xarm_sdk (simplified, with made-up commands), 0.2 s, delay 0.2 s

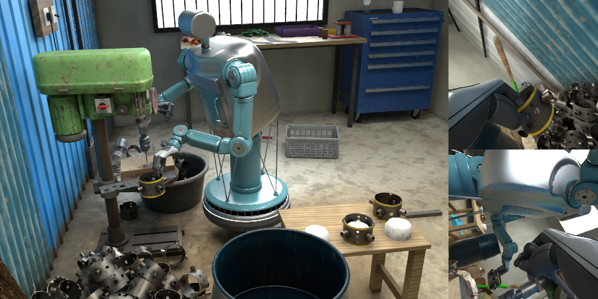R 312 -247 208, 47 72 -51, -29 67 68, 0, tips 13 49 121, 21 45 124, 3 50 126. L 539 132 104, 39 27 -88, -74 -48 -47, 0, tips 15 -40 124, 21 -54 125, 4 -55 125. Base. Camera 1140 1700 897, -47 -79 -38, -85 52 -4
right.set_servo_cartesian([312.0, -247.4, 208.0, 127.0, 31.9, 168.3])
right.set_gripper_position(0)
right.move_thumb(12.8, 49.1, 120.9)
right.move_index(21.0, 44.5, 123.6)
right.move_middle(3.4, 49.9, 126.0)
left.set_servo_cartesian([539.1, 131.7, 104.4, -151.8, 0.6, -56.8])
left.set_gripper_position(0)
left.move_thumb(14.5, -39.8, 124.2)
left.move_index(20.6, -53.8, 125.0)
left.move_middle(4.1, -55.2, 125.0)
base.move(0.0, 0.0, 0.0)

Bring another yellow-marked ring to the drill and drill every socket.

right.set_servo_cartesian([309.9, -250.7, 210.0, 126.5, 31.6, 168.4])
right.move_thumb(18.1, 59.6, 116.4)
right.move_index(18.8, 33.3, 118.5)
right.move_middle(4.6, 40.6, 121.1)
left.set_servo_cartesian([511.6, 18.2, 82.5, -152.1, 0.4, -80.2])
left.move_thumb(15.7, -57.7, 117.2)
left.move_index(20.1, -41.9, 120.0)
left.move_middle(4.7, -48.1, 121.8)
